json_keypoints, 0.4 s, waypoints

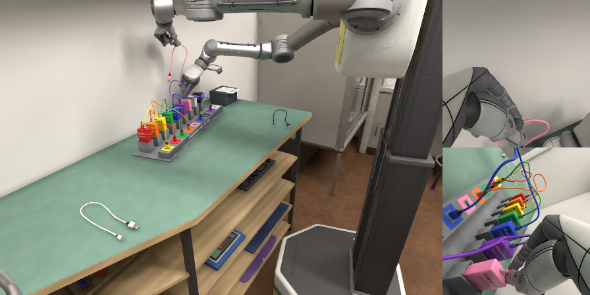R 786 -187 948, 47 12 -87, 2 99 14, 0, tips 17 42 133, 18 57 136, 7 48 67, -11 46 60. L 795 -171 1177, -21 -53 -82, -93 37 0, 0, tips 19 -47 124, 20 -57 125, 7 -48 68, -11 -46 60. Base. Camera 151 986 1373, 32 -82 -48, -94 -34 -4
{"right": {"points": [729.2, -201.1, 1052.6, 785.7, -197.0, 946.3, 786.1, -177.3, 949.2], "thumb": [17.2, 42.1, 133.4], "index": [17.7, 57.0, 135.5], "middle": [7.1, 48.5, 67.5], "ring": [-11.2, 46.4, 60.2]}, "left": {"points": [820.9, -107.3, 1275.5, 786.1, -167.3, 1177.1, 804.7, -174.8, 1177.1], "thumb": [18.9, -47.0, 123.7], "index": [19.6, -57.4, 124.8], "middle": [7.0, -48.3, 67.8], "ring": [-10.7, -46.3, 60.1]}, "base": [0.0, 0.0, 0.000]}

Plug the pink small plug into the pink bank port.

{"right": {"points": [729.6, -201.0, 1052.4, 786.1, -197.2, 946.1, 786.6, -176.9, 949.1], "thumb": [22.2, 77.9, 115.4], "index": [26.2, 19.0, 112.5], "middle": [7.1, 48.5, 67.9], "ring": [-11.1, 45.3, 61.5]}, "left": {"points": [821.9, -107.2, 1276.0, 786.7, -166.7, 1177.4, 805.2, -174.2, 1177.3], "thumb": [23.9, -80.9, 100.9], "index": [26.7, -27.6, 100.3], "middle": [7.0, -48.1, 68.5], "ring": [-10.7, -45.6, 60.2]}, "base": [-0.1, 0.0, 0.000]}
